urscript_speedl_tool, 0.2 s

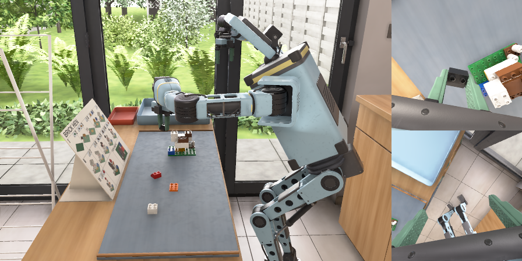R 164 335 1952, 0 100 0, 70 0 71, 110. L -152 579 1529, 0 100 1, 78 1 -62, 31. Base. Camera 1446, 0 36 93, 100 0 0

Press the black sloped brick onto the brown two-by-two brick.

speedl(in_tool([0.000, 0.000, 0.000, 0.00, 0.00, 0.00]), a=5) # right
rq_move(0) # right
speedl(in_tool([0.037, 0.160, -0.120, 0.00, -0.01, 1.01]), a=5) # left
rq_move(205) # left
set_base([0.000, 0.000, 0.00])
